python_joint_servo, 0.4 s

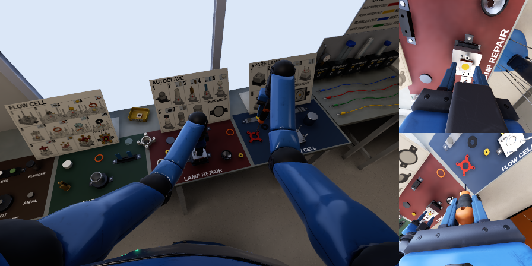R joints 3 42 69 0 -111 -169, 661 -247 271, 0 0 -100, -24 -97 0, 32. L joints -20 29 60 0 -89 -53, 573 35 93, 0 0 -100, -95 -30 0, 42. Torso joints 845. Base. Camera 103 4 910, 57 3 -82, 6 -100 0
right.servo_j([0.054, 0.740, 1.197, 0.003, -1.937, -2.955])
right.gripper.move(0.032)
left.servo_j([-0.349, 0.503, 1.051, 0.003, -1.551, -0.918])
left.gripper.move(0.042)
torso.move(0.845)
base.move(0.000, 0.000, 0.000)

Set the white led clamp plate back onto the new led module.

right.servo_j([0.054, 0.740, 1.198, 0.003, -1.938, -2.955])
right.gripper.move(0.000)
left.servo_j([-0.259, 0.351, 1.354, 0.003, -1.701, -1.007])
left.gripper.move(0.053)
